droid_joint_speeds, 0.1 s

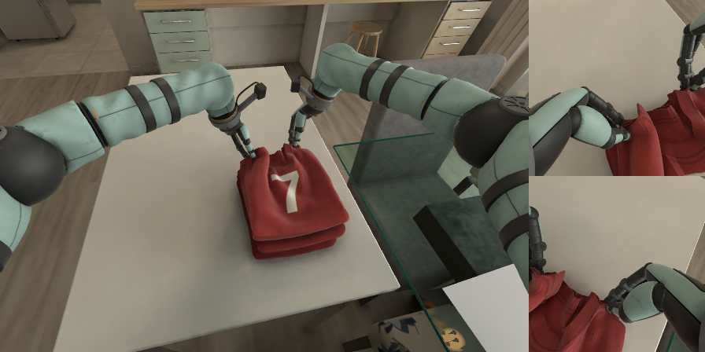R joints 93 47 -79 58 131 -85 59, 629 -162 85, -54 27 -79, 84 7 -55, 0, tips 12 37 103, 19 41 105, 5 43 104. L joints 97 26 -74 61 113 -84 104, 600 -50 87, -43 -45 -79, -81 -20 56, 0, tips 12 -31 105, 17 -43 105, 2 -41 103. Torso joints 174. Base. Head -8 38. Camera 192 -13 504, 63 -11 -77, -14 -99 3

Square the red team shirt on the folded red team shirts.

[0.00, 0.00, 0.00, 0.00, 0.00, 0.00, 0.00, 0.75, 0.001, -0.025, 0.004, -0.002, 0.026, -0.004, -0.006, 0.023, -0.001, 0.00, 0.00, 0.00, 0.00, 0.00, 0.00, 0.00, 0.76, 0.004, 0.021, -0.001, -0.002, -0.016, -0.003, 0.007, -0.023, 0.002, 0.000, 0.000, 0.000, 0.00, 0.00, 0.00]
